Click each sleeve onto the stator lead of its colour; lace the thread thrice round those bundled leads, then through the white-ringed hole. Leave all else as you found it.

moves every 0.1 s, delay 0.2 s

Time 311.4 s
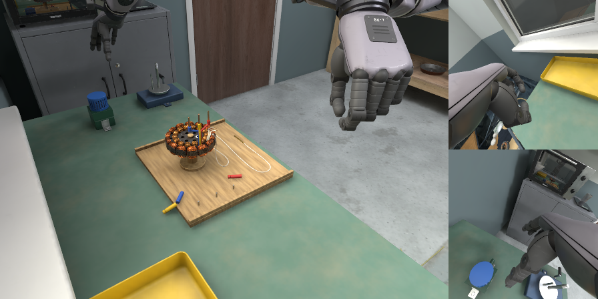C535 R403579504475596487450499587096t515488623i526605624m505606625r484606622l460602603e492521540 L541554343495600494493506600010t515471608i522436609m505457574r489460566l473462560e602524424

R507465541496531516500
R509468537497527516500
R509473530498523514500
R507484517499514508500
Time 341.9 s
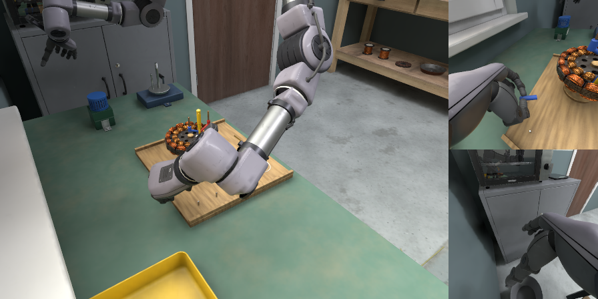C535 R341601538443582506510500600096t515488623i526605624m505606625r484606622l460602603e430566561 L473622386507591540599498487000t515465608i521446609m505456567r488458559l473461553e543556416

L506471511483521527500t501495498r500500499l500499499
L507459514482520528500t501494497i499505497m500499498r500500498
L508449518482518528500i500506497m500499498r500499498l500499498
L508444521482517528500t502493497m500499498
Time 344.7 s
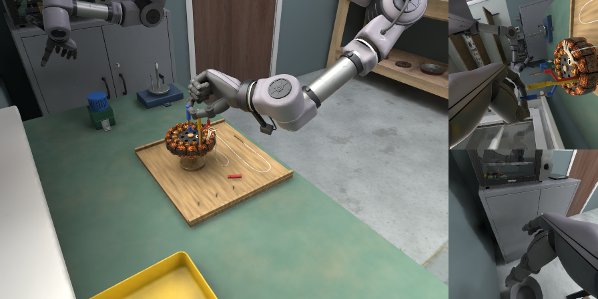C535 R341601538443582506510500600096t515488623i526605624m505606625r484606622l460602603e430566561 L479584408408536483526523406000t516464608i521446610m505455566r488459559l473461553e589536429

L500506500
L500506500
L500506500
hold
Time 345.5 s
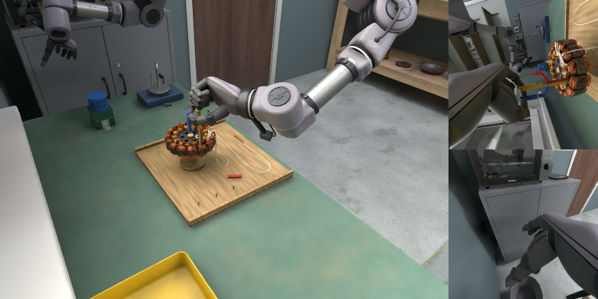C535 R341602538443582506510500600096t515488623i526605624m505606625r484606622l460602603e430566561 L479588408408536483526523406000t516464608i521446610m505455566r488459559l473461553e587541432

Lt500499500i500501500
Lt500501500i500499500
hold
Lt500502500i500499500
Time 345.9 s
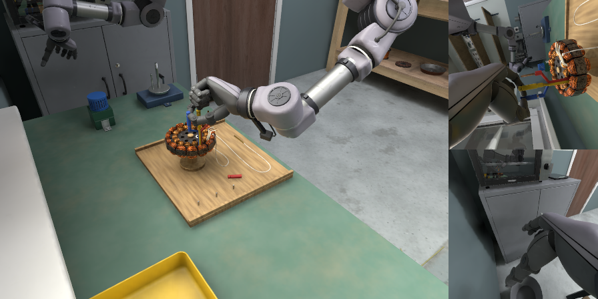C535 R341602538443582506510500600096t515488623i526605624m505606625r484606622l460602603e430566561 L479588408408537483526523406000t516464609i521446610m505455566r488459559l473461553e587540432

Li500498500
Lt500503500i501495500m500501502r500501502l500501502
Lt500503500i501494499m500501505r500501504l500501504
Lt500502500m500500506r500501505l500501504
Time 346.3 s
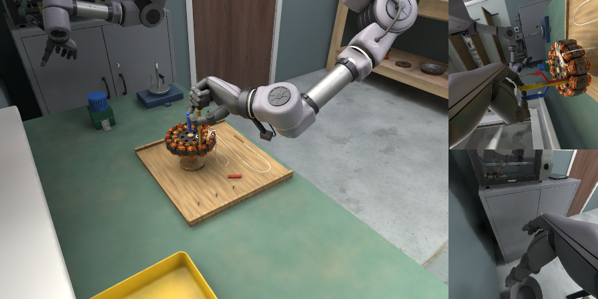C535 R341602538443582506510500600096t515488623i526605624m505606625r484606622l460602603e430566561 L479588408408537483526523406002t516466609i522444610m505455566r488459559l473461553e587540432

Lm500500505r500500505l500500504
Lm500500503r500500503
Lm500500502r500500502l500500502
hold
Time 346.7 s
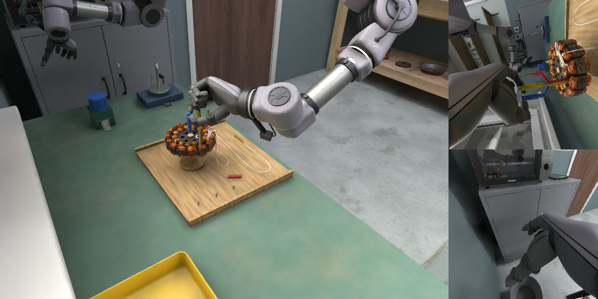C535 R341602538443582506510500600096t515488623i526605624m505606625r484606622l460602603e430566561 L479588408408537483526523406006t516469608i522439609m505456573r489460565l473462559e587540432

L500496500m500500501
L500491501t500498500i500502500
L500489500t500495500i500505500
L500490499
L498494493497502499500t500496500i500504500
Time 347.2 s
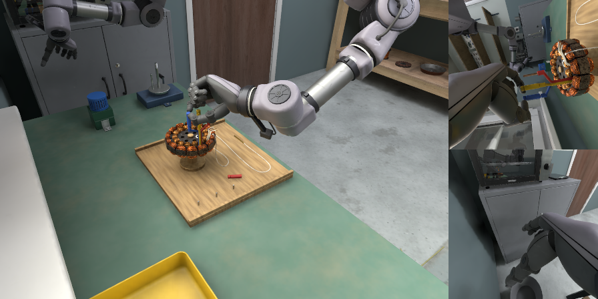C535 R341602538443582506510500600096t515488623i526605624m505606625r484606622l460602603e430566561 L479586408408537483526523406006t516468608i522439609m505456574r489460566l473462560e588539431

L496498487493503499500t500501500i500501500
L496503489494502499500t500497498i499505498m500500499r500500499l500500499
L499507495t500501500i500501500m500501500r500500501l500501500
L500509499t500499499i500501499m500501500r500501500
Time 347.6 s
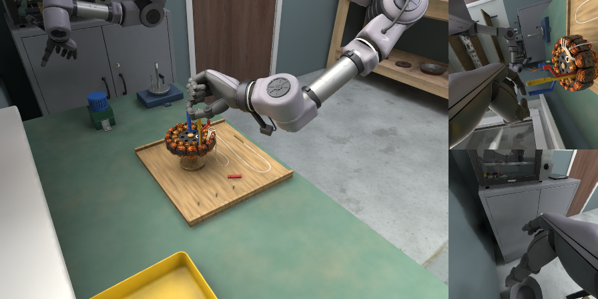C535 R341602538443582506510500600096t515488623i526605624m505606625r484606622l460602603e430566561 L478583405408537484524519405000t516464609i522444609m505456574r489460566l473462560e588536426

L500508499t501494498i500505498m500500498r500500498l500500499
L501509499t500499500i500497502m500499500r500500499l500499500
L501510501i500495504r500500501
Li501492504l500500501
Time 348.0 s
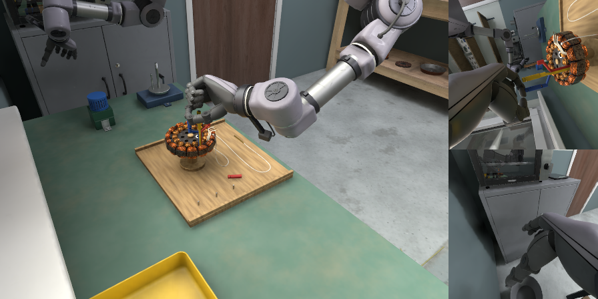C535 R341602537443582505510500600096t515488623i526605624m505606625r484606622l460602603e430566560 L478585403408537484524516404000t516462607i521449606m505457574r489460566l473463559e586538427

Lt500500501i501492505m500500501r500500501
Li501491506
Li501491506
L502503504i501490506
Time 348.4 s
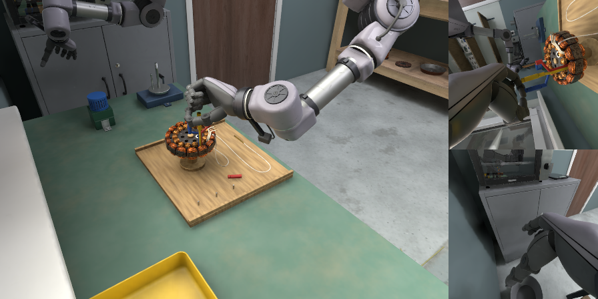C535 R341602537443582505510500600096t515488623i526605624m505606625r484606622l460602603e430566560 L477586403408537484523517404000t516462608i521449606m505456574r489460566l473462560e586539427

L501500505i501490506
L501496505i501490506
L500493505
L500489503
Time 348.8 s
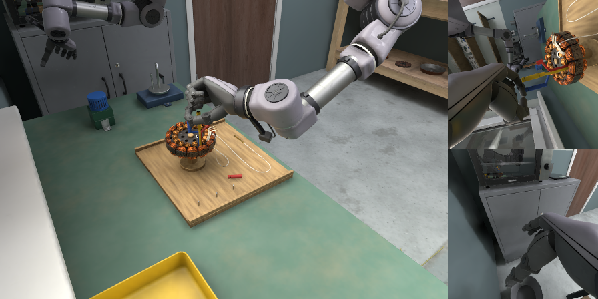C535 R341602537443582505510500600096t515488623i526605624m505606625r484606622l460602603e430566560 L478585403409537484524517404000t516462608i522445609m505456574r489460566l473462560e586538427

L500486501i500500499
L500491500i500506497
L500497500i500507497
Li500505498
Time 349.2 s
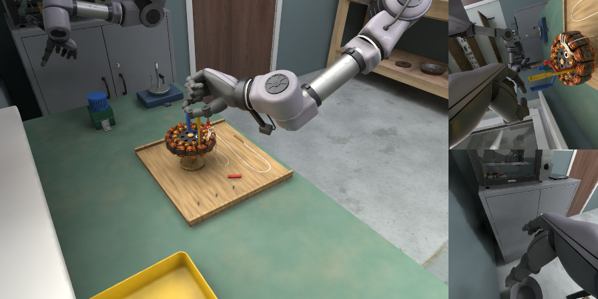C535 R341601538443582506510500600096t515488623i526605624m505606625r484606622l460602603e430566561 L478581404409537484524516404000t516462609i522438613m505456574r489460566l473462560e589532423

hold
Li500501499
hold
hold
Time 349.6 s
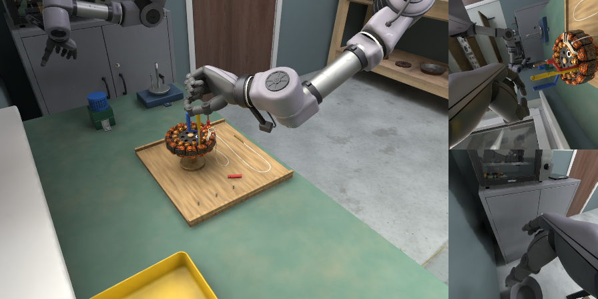C535 R341601538443582506510500600096t515488623i526605624m505606625r484606622l460602603e430566561 L478580404409537483524516404000t516462609i522444610m505456574r489460566l473462560e589531423

L501500500
hold
hold
L500500500
hold
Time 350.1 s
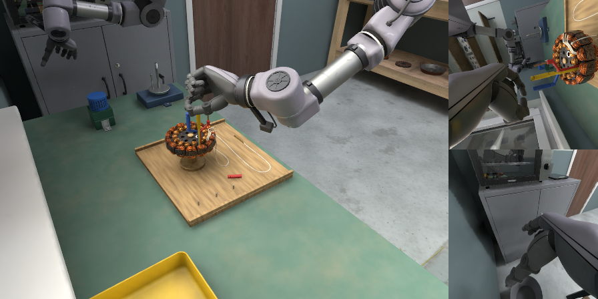C535 R341602538443582506510500600096t515488623i526605624m505606625r484606622l460602603e430566561 L478580404409537483524516404000t516462609i522445610m505456574r489460566l473462560e589531423

L500499497501496498500t500504500i501497500
L499498491503489496500t500507500i501493500
L498502486507481493500t500509500i501492500
L497511482511474490500t500506500
L498513486511477491500
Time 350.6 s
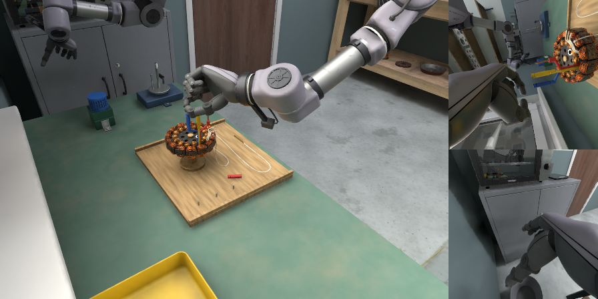C535 R341602538443582505510500600096t515488623i526605624m505606625r484606622l460602603e430566561 L478580400414543473538519410005t516468609i522439610m505456574r489460566l473462560e591527422

L499508493506487496500i500499500
hold
L500500499500499500500
hold
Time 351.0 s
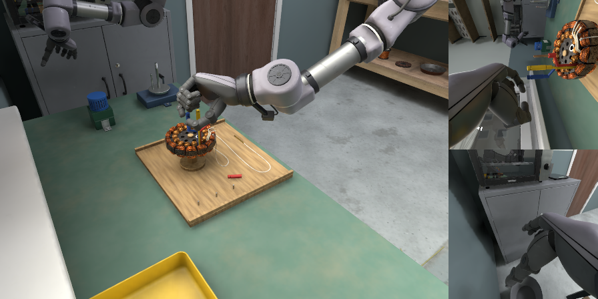C535 R341602538443582506510500600096t515488623i526605624m505606625r484606622l460602603e430566561 L478584396424552461557524422010t516471609i522436610m505456574r489460566l473462560e592529425

hold
L500501499500499500500
L500504497502495499500
L501509494506489497500
L502514490510481496500
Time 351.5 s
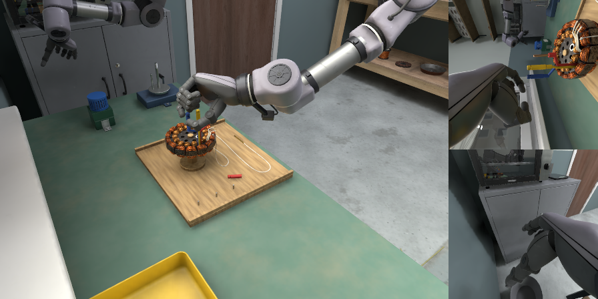C535 R341602538443582506510500600096t515488623i526605624m505606625r484606622l460602603e430566561 L478584396425553460558524422010t516471609i522436610m505456574r489460566l473462560e592529425

L504519487514473495500
L506524485518467495500
L509526486522462496500
L513527488524458497500
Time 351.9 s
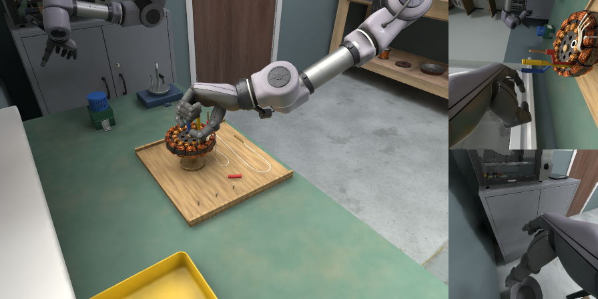C535 R341602538443582506510500600096t515488623i526605624m505606625r484606622l460602603e430566560 L479590392439562451577530443010t516471609i522436610m505456574r489460566l473462560e592535433

L516526493525456499500
L517525498524457501500
L516521501521460503500
L514517504517467503500
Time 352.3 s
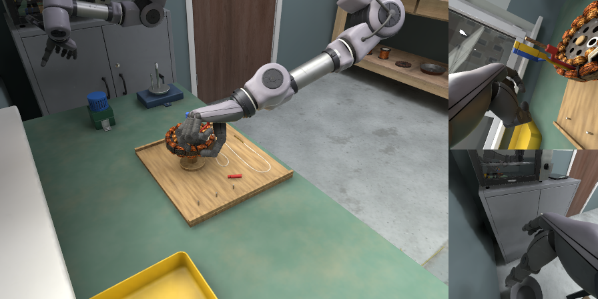C535 R341602538443582506510500600096t515488623i526605624m505606625r484606622l460602603e430566561 L485602387471581449593535504010t516471609i522436610m505456574r489460566l473462560e588547449

L512512505513474502500
L508508504508483501500
L504504502504491500500
L501502501501497500500
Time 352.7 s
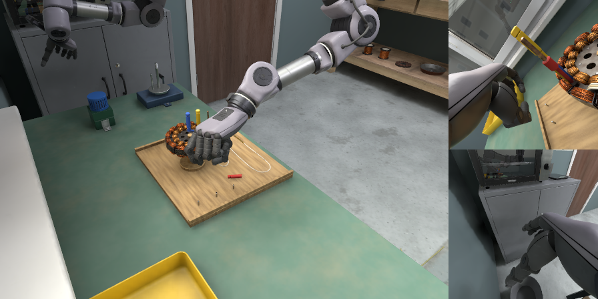C535 R341602538443582506510500600096t515488623i526605624m505606625r484606622l460602603e430566561 L492610388489592463577531555010t516471609i522436610m505456574r489460566l473462560e582555462

L500500500
hold
hold
L504504504504492501500
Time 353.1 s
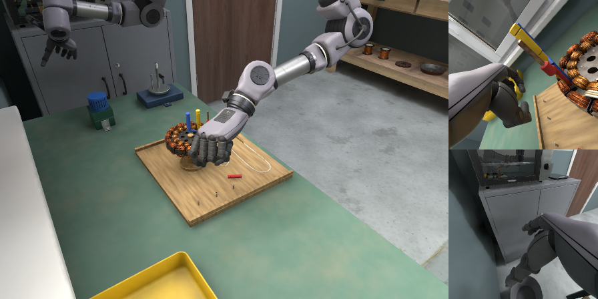C535 R341602538443582506510500600096t515488623i526605624m505606625r484606622l460602603e430566561 L493611389492593465572530562010t516471609i522436610m505456574r489460566l473462560e581556465

L510511509510480502500
L515516515514470503500
L516518518515467503500
L516519521515466503500
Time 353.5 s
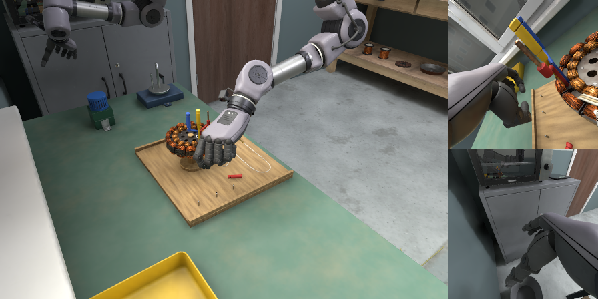C535 R341602538443582506510500600096t515488623i526605624m505606625r484606622l460602603e430566560 L497615393496597475555523580010t516471609i522436610m505456574r489460566l473462560e577558471

L516520523514466502500
L514522523512470501500
L512525521510476500500
L508520514507485500500
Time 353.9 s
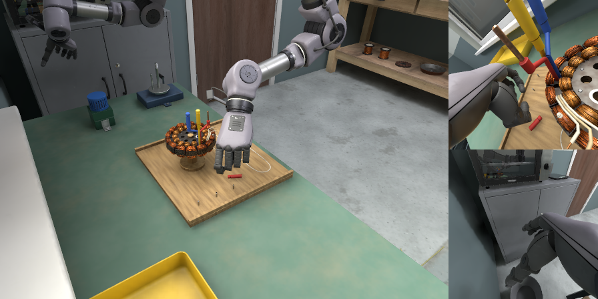C535 R341601538443582506510500600096t515488623i526605624m505606625r484606622l460602603e430566561 L503623403499600494511506599010t516471609i522436610m505456574r489460566l473462560e568562482

L504510506
hold
L500500500500500499500
hold
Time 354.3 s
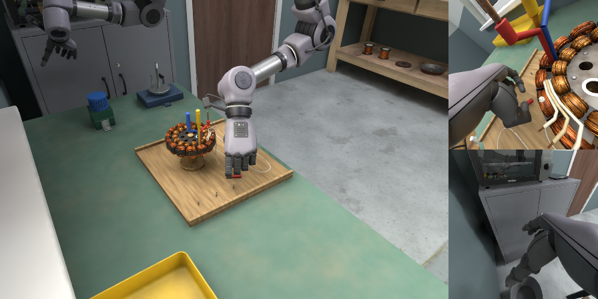C535 R341602538443582506510500600096t515488623i526605624m505606625r484606622l460602603e430566561 L505628407499600500498500600010t516471609i522436610m505456574r489460566l473462560e565563485

hold
L500504500500499500500
L499510500
L498515500500499500500
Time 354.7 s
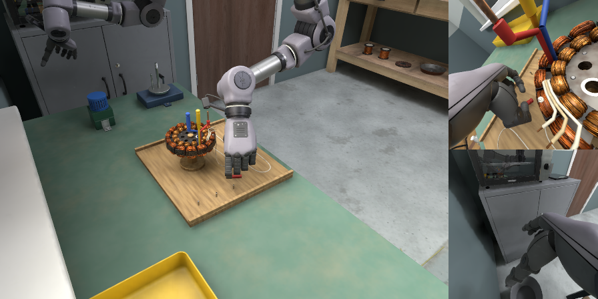C535 R341602538443582506510500600096t515488623i526605624m505606625r484606622l460602603e430566561 L505628407500600500498500600010t516471609i522436610m505456574r489460566l473462560e564563485

L499517500500499500500
L500513500
hold
hold
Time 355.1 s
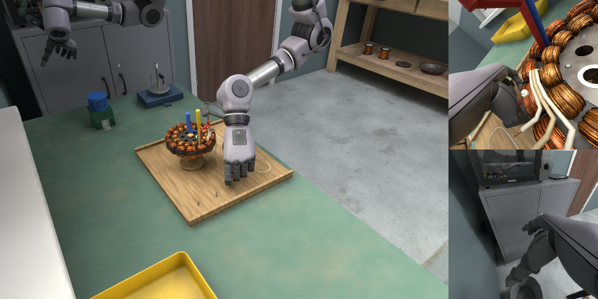C535 R341601538443582506510500600096t515488623i526605624m505606625r484606622l460602603e430566561 L505635407500600500496500600010t516471608i522437609m505456574r489460566l473462560e562564484

Lt500498500i500502500
Lt500495500i500505500
hold
Li500504501
Lt500498501i500504501
Li500504501
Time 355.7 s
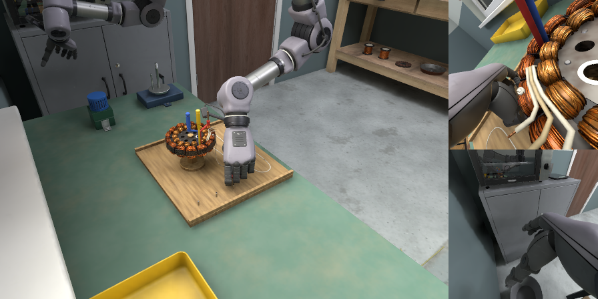C535 R341602538443582506510500600096t515488623i526605624m505606625r484606622l460602603e430566560 L505635406500600500496500600004t516467608i522440609m505456574r489460566l473462560e562564484

Lt500498500i500505500
Lt500497500i500503500
Lt500499499i500501499m500500499
Lt501497498i500503497m500500497r500500498l500500498
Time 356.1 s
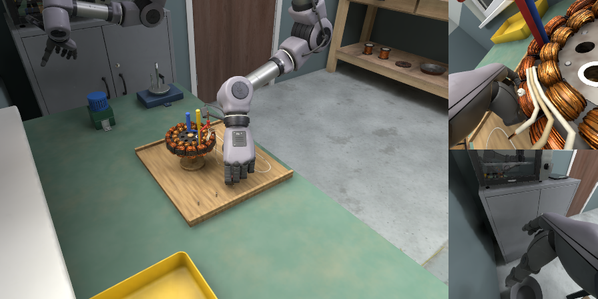C535 R341602538443582506510500600096t515488623i526605624m505606625r484606622l460602603e430566560 L505635406500600500496500600000t516466608i522445610m505456574r489460566l473462560e562564484

Lt501495497i500505496r500500497
Li500505497m500500497l500500497
Lt501495498i500505498m500500497r500500497
Lt501495499m500500497r500500497l500500498
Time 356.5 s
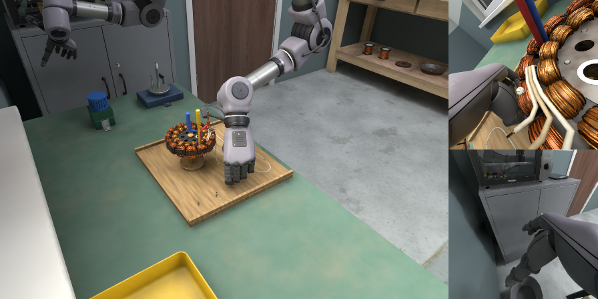C535 R341602538443582506510500600096t515488623i526605624m505606625r484606622l460602603e430566561 L505635407500600500496500600000t516465607i522446608m505456572r489460565l473462558e562564484

Lm500500497l500500498
Lm500500497r500500497l500500498
hold
Lt501494498i500505498m500500497r500499497l500499498
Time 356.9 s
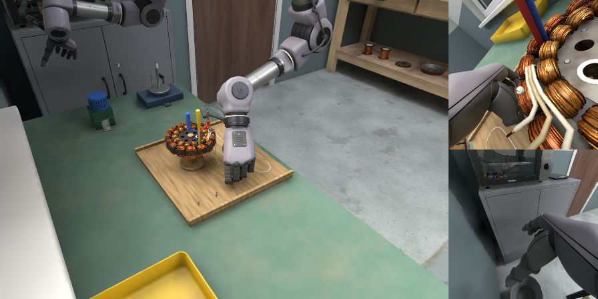C535 R341601538443582506510500600096t515488623i526605624m505606625r484606622l460602603e430566561 L505635407500600500496500600000t515464607i521446608m505456569r489460561l473462556e562564485

hold
L500498500m500500497r500499498l500499498
L501494500
L500487500
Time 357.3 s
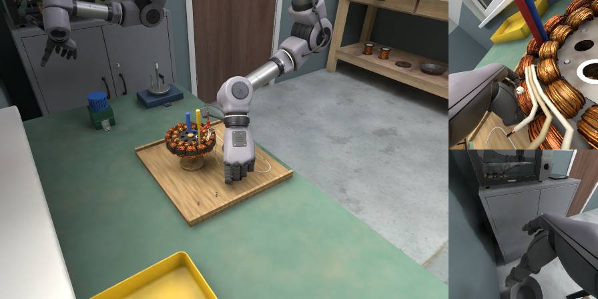C535 R341602538443582506510500600096t515488623i526605624m505606625r484606622l460602603e430566561 L505635407500600500496500600000t515464607i521446609m505456565r488459558l473462553e562564485

L500482500m500499499r500499499l500499499
L500477500
L500477500
L500486500
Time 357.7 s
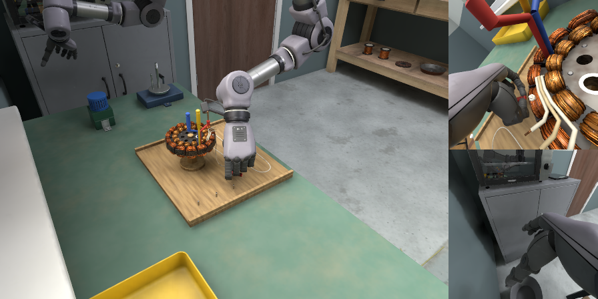C535 R341602538443582506510500600096t515488623i526605624m505606625r484606622l460602603e430566561 L505630407500600500496500600000t515464608i521446609m505456563r488459557l473461552e563564485

hold
hold
L501499500500501499500
L504492497497508493500
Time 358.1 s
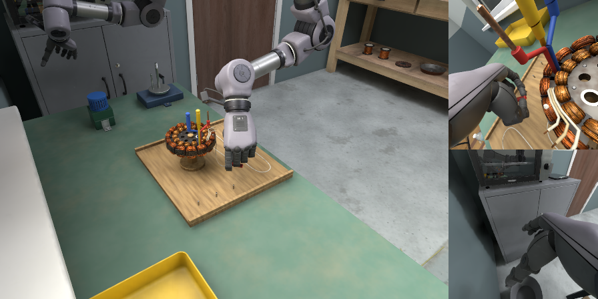C535 R341602538443582506510500600096t515488623i526605624m505606625r484606622l460602603e430566561 L505624407500600500496500600000t515464608i521446609m505455563r488458556l472460552e564563486

L508485495494517485500
L512483494492523479500
L514485493492525476500
L514486493492525475500
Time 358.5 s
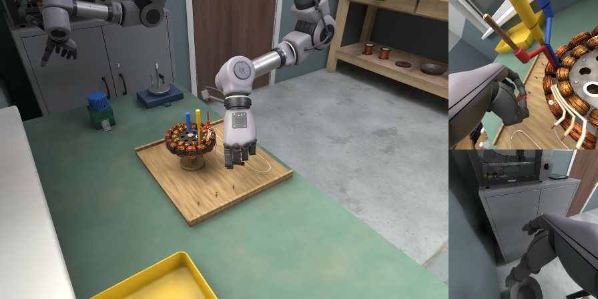C535 R341602538443582506510500600096t515488623i526605624m505606625r484606622l460602603e430566561 L507621406510599495508504600000t515464608i521446609m505455563r488458556l472460552e565563486

L512486492491525474500
L512485492491525473500
L511485492491525472500
L510484492492524472500
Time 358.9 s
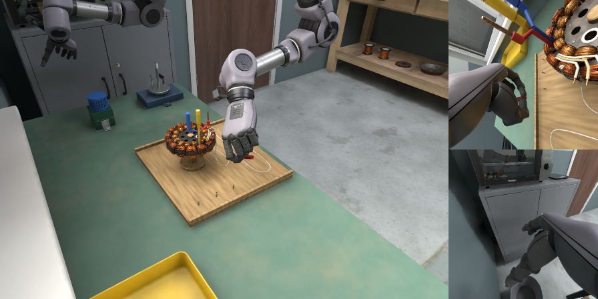C535 R341602538443582506510500600096t515488623i526605624m505606625r484606622l460602603e430566561 L514614402539589475544506590000t515464608i521446609m505455563r488458556l472460552e568561487

L509484493492523472500
L507484494492522471500
L505483494491521471500
L504482494491521470500
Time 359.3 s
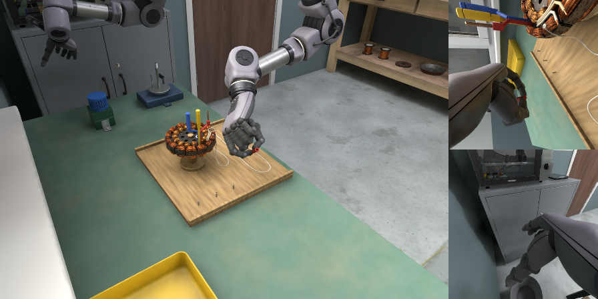C535 R341602538443582506510500600096t515488623i526605624m505606625r484606622l460602603e430566560 L519606397558561446574489567000t515464608i521446609m505455563r488458556l472460552e571559488

L503482494491521469500
L501482495491520469500
L499481496491519469500
L497481498491519469500
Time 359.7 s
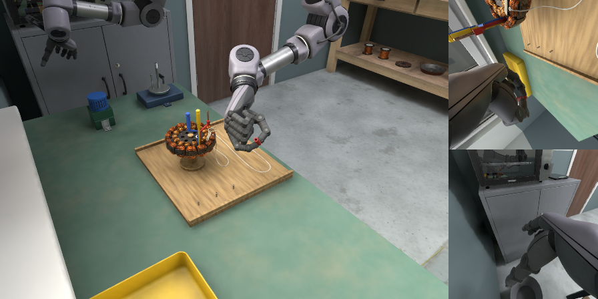C535 R341602538443582506510500600096t515488623i526605624m505606625r484606622l460602603e430566560 L520598394559532426580465549000t515464608i521446609m505455563r488458556l472460552e573557488

L496482499491518469500
L494482500490517468500
L492483500490517468500
L491483502490517468500t502495498r500499500l500499499
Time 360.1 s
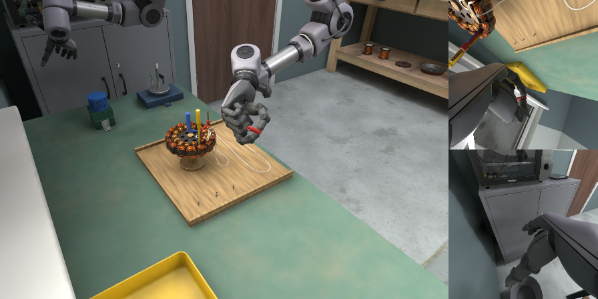C535 R341602538443582506510500600096t515488623i526605624m505606625r484606622l460602603e430566560 L519589393542498409569436534000t515464608i521446609m505455563r488458556l472460552e576555489

L490484503489516469500i499505498
L488485505488515468500t502498499i500503499m500500501l500500501
L487487507488515467500m500500502r500501502
L486488508488515467500m500501503l500501502
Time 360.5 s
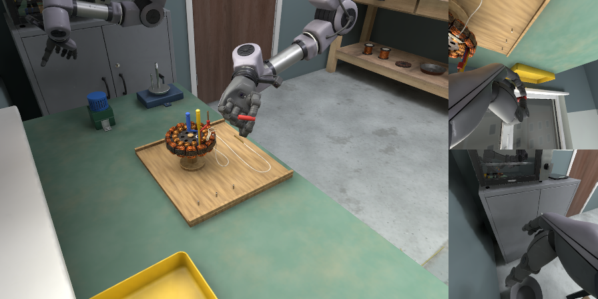C535 R341602538443582506510500600096t515488623i526605624m505606625r484606622l460602603e430566560 L514581393513471405542415531000t515464608i521446609m505455563r488457556l472460551e579553489

L486489509488515467500r500501502
L485491510487514468500
L484493512486514468500
L484495513486514467500
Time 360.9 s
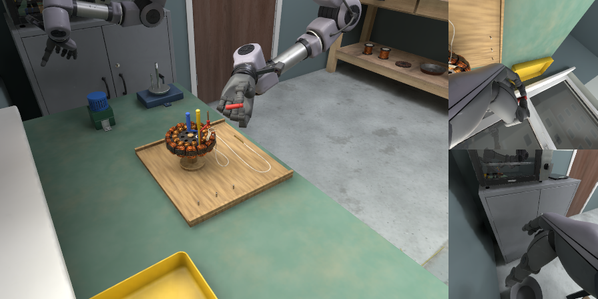C535 R341602538443582506510500600096t515488623i526605624m505606625r484606622l460602603e430566561 L507576397476459412507409541000t516465608i521446609m505456565r488458558l472460553e581551489

L485497514486513468500
L485500515485513468500
L485502516485513468500
L485505517484513468500
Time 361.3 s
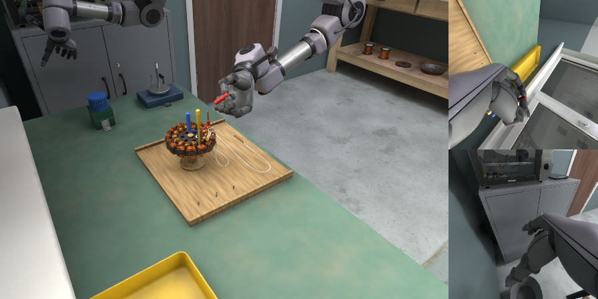C535 R341602538443582506510500600096t515488623i526605624m505606625r484606622l460602603e430566560 L499573403441463428477423559000t516465608i521446609m505456566r488458558l472461553e583549490

L487508517484513470500
L489514516486511473500
L492515513489509479500
L495511507493505488500m500500501r500500501l500501501
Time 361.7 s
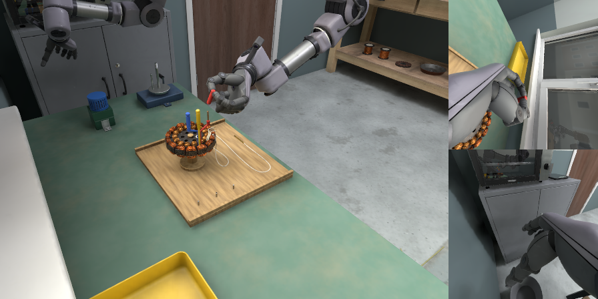C535 R341602538443582506510500600096t515488623i526605624m505606625r484606622l460602603e430566560 L492576410417482448461453579000t516465608i521446609m505456566r488458558l472461553e585548489

hold
L500500500
hold
hold
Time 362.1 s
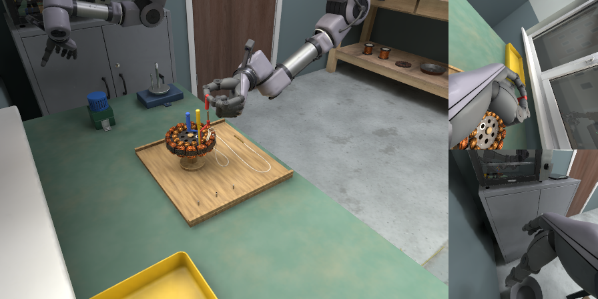C535 R341602538443582506510500600096t515488623i526605624m505606625r484606622l460602603e430566560 L489581414411494456459470586000t516465608i521446609m505456566r488458559l473461554e586547489

hold
L500501500501500498500
L500502500501501494500
L500503500501500493500
